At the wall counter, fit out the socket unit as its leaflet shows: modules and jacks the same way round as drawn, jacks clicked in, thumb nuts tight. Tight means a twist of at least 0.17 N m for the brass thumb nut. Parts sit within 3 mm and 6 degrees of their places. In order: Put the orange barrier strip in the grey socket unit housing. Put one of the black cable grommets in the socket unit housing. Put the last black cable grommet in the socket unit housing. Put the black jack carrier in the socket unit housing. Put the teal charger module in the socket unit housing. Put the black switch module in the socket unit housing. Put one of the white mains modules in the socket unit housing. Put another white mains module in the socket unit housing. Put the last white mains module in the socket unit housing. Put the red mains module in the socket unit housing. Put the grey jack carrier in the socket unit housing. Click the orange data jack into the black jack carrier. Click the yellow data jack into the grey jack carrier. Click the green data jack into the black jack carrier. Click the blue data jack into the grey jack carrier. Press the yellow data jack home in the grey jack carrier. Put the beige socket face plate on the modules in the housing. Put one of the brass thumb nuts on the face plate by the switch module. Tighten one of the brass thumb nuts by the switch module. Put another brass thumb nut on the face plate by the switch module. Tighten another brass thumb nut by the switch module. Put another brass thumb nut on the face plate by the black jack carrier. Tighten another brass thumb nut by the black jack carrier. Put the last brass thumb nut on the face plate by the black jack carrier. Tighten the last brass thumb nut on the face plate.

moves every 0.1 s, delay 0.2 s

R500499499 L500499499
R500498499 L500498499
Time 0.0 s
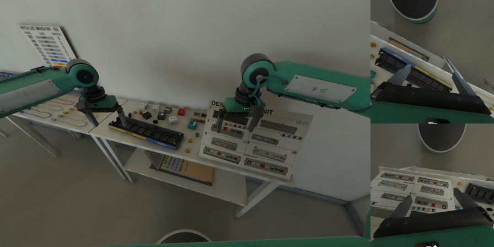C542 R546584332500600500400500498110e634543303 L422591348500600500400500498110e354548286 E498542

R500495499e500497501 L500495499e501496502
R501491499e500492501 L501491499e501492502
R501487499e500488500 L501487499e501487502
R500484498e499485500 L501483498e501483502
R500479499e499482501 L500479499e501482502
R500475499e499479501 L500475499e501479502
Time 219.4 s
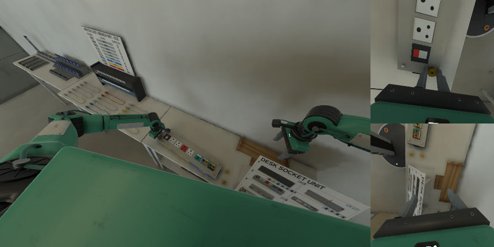C556 R605632306500600500520500598079e660551236 L453704360500600500446500416023e383604319 E514555

L500500500500555500490
L500500500500556500500e504490509
L500500500500557500500
L500500500500555500500
L500500500500556500500
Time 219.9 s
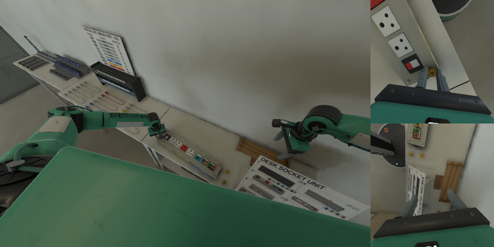C556 R605632306500600501520499598079e660551236 L453704360500600500402500478022e384599322 E514555

L500500499500556500500e505490509
L500500499500557499500
L500500499500556499500
L500500499501556500500e505491508
L500500499501556500500
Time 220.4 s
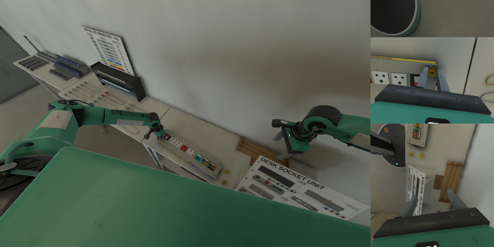C556 R605632306500600500520499598079e660551236 L453705360500600500431500572022e386595326 E514555

L500500499500556500500
L500500499500556500500e506492508
L500500499500556500500
L500500499500557500500
L500500499500557499500e507491508
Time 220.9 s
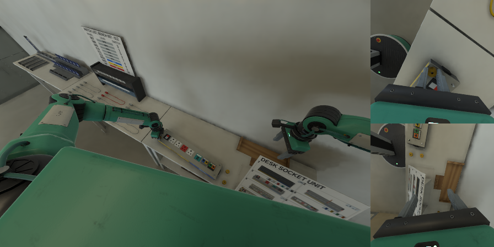C556 R605632306500600500520500598079e660551236 L453704360500600500526500597022e388590330 E514555

L500500499500556499500
L500500499501556500500
L500500499501556500500e508491508
L499500498500556499500
L499500498500557499500
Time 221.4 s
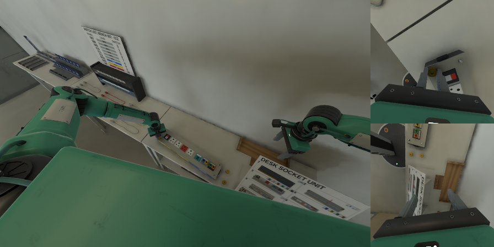C556 R605632306500600500520499598079e660551236 L453704360500600500596500527022e391585334 E514555

L499500498500557499500e510492508
L499500498500552500500
L499500498500534500500
hold
hold
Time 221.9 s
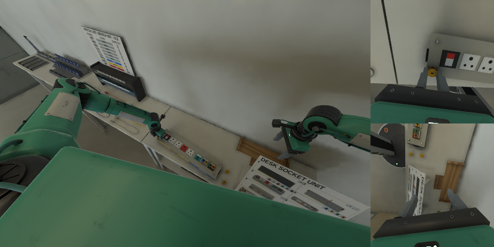C556 R605632306500600500520499598079e660551235 L453705360500600500574500433022e395580337 E514555

hold
L499500499500496500510
L499500499500489500500
L499500499500471500500
L500499499500454500500
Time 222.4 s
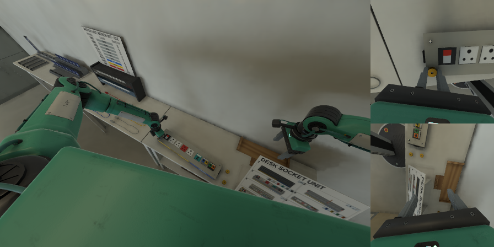C556 R605632306500600500520500598079e660551235 L453705360500600500567500426029e395580338 E514555

L500499500500446500500e494508494
L499499499500444500500
L500499500500443500500
L500499499500443500500e495508494
L500499499500445500500
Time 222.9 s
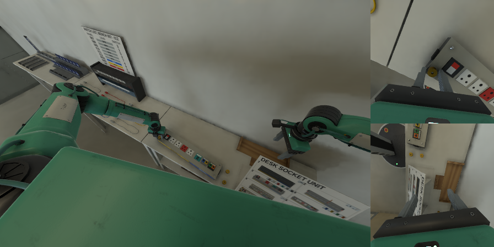C556 R605632306500600500520500598079e660551235 L453705360500600500600500495032e392584335 E514555

L499499499500444500500
L499500499500445500500
L500499499500445500500e498507496
L500499499500444500500
L500499500500444500500
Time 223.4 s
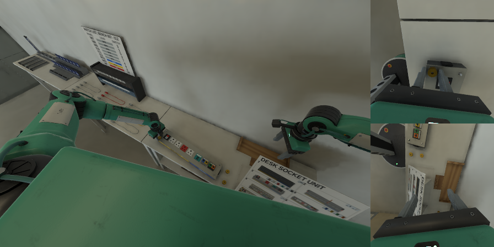C556 R605632306500600500520500598079e660551236 L453705360500600500556500583032e388589331 E514555

L499500499499444500500
L499499499500444500500e498509494
L500499499500444500500
L500499499500445500500
L500500499499444500500e499510494
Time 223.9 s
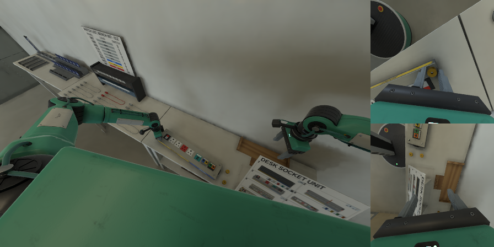C556 R605632306500600500520500598079e660551236 L453705360500600500457500590032e386593327 E514555

L500499499500445500500
L500499500500444500500
L499499499500444500500e499509494
L500500499500444500500
L500500499500444500500
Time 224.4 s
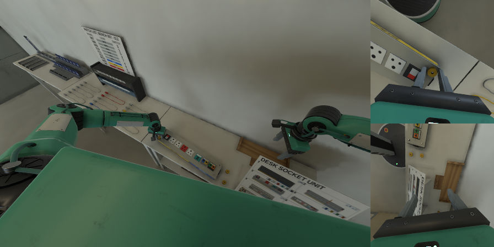C556 R605633306500600500520500598079e660551236 L453705360500600500401500510032e384599323 E514555

L500499499500444500500e499509494
L500499500500449500484
L500499499500471500500
L499499499500498500500
L500499499500526499500
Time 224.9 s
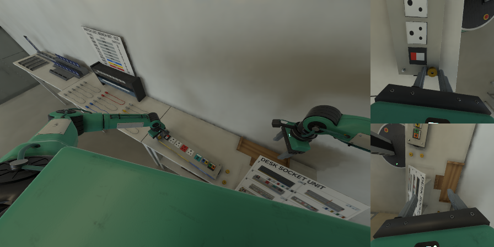C556 R605632306500600500520500598079e660551236 L453704360500600500438500422028e383603320 E514555

L500499499500545499500e503492508
L500499499501554500500
L500499499501556500490
L500499499501556500500e504491509
L500499499500555500500
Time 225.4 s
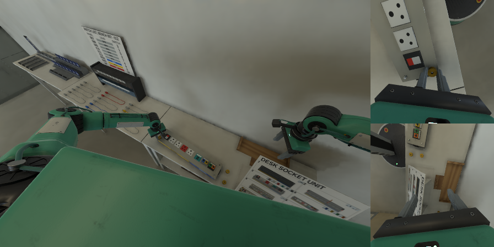C556 R605632306500600500520500598079e660551236 L453705360500600500409500459023e384600321 E514555

L500500499500555500500
L500500499500556500500e506491509
L500500499500556500500
L500500499500556500500
L500500499500556499500e505491508
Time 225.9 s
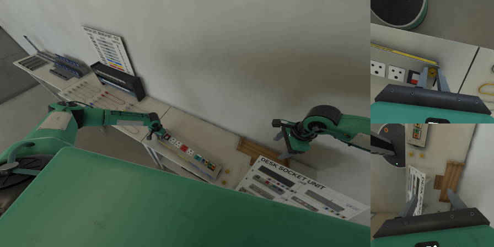C556 R605632306500600501520499598079e660551236 L453705360500600500418500557023e385596325 E514555

L500500499500555499500
L500500499500556500500
L499500499501555500500e506492508
L499500499501555500500
L499500499500554500500
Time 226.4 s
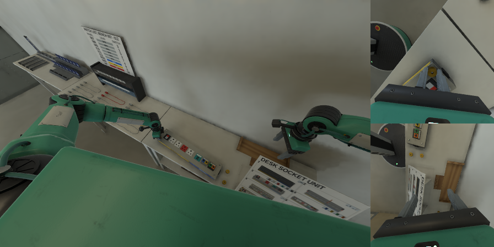C556 R605632306500600500520500598079e660551236 L453705360500600500506500600023e388591329 E514555

L500499499500547500500
L500499499500537500500e506494506
L500499499500534500500
L500499499500533500500
L500499499500532500500
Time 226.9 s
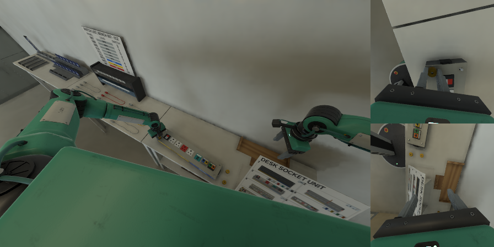C556 R605632306500600500520500598079e660551235 L453705360500600500581500558022e390587332 E514555

L499499498500532500500e505494505
L499499498500532500500
L499499498500533500500
L499499498500533499500
L499499498500532499500e506495505
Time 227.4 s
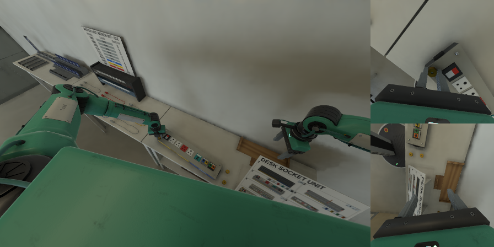C556 R605632306500600500520500598079e660551235 L453705360500600500600500502022e392584334 E514555

L499500499500532500500
L500499499500497500500
hold
hold
hold
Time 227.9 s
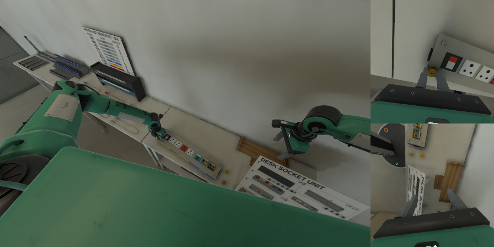C556 R605633306500600500520500598079e660551235 L453705360500600500593500462022e393583336 E514555

hold
L499499499500506500500
L499499499500512500500
L499499499500516500500
L499499499500515500500
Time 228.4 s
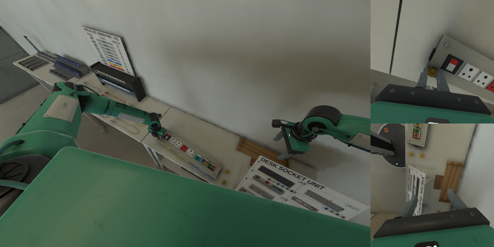C556 R605633306500600500520500598079e660551235 L453705360500600500593500464022e393583336 E514555

L499499499500510500500
hold
hold
L500499499500501500510
hold
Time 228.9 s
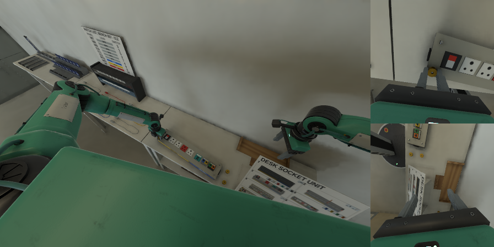C556 R605633306500600500520500598079e660551235 L453705360500600500586500449022e394582336 E514555

hold
hold
L499498499
L499492499
L499484499
L499476499
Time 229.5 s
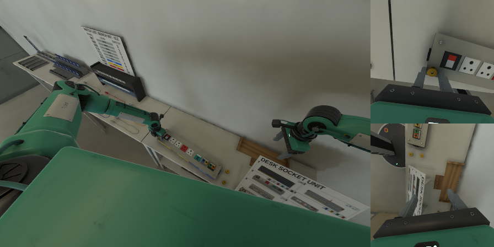C556 R605633306500600500520500598079e660551235 L453704360500600500586500449032e394582336 E514555

L500472499500500499508
L500478499
L500487500500500500500e498491501
Le503496503
hold
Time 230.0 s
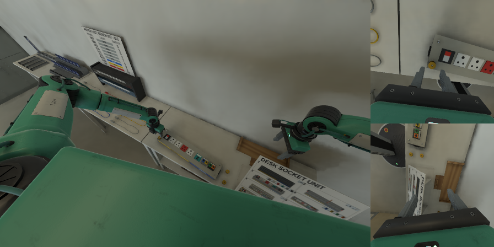C556 R605632306500600500520499598079e660551236 L453693360501600500586499449040e389576335 E514555

hold
hold
L499499498
hold
hold
hold
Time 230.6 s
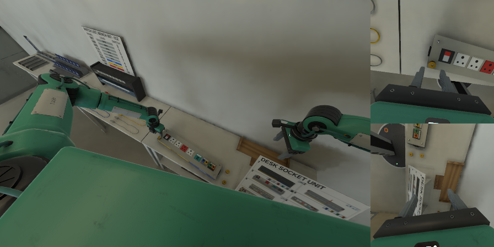C556 R605632306500600500520500598079e660551235 L453693360500600500586499449040e389574335 E514555

B499497500
B497487500
B494473501
B491460501
B489450501
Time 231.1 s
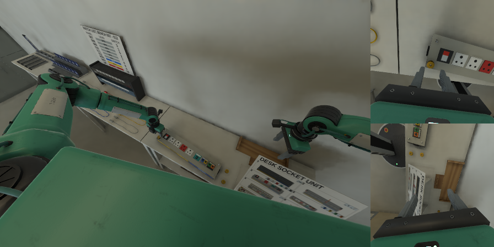C556 R605632306501600500520500598079e661551235 L454693359501600499586499449040e390574335 E514555

B488443501
B487441501
B487441501
B488446501
B490455501
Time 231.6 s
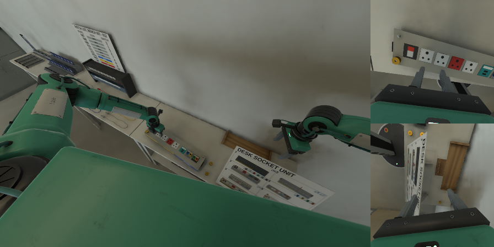C556 R604632306500600501520499598079e657551237 L453692360500600500586500449040e385574337 E514555

B492467500
B496481500
hold
hold
hold
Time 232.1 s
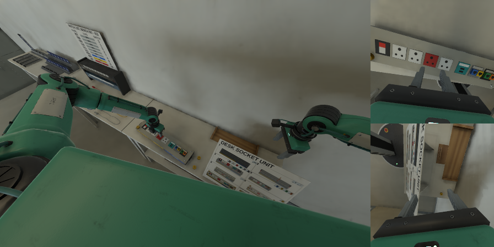C556 R604633307500600501520499598079e658551237 L452692361500600500586500449040e386575337 E514555

hold
hold
hold
hold
hold
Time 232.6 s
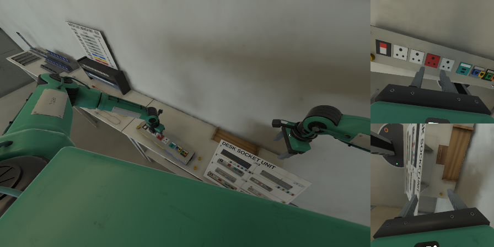C556 R605632306500600500520499598079e660551236 L453693360500600500586500449040e389574335 E514555

hold
hold
L500489499
L502478498500498500500
L510463494500490500500
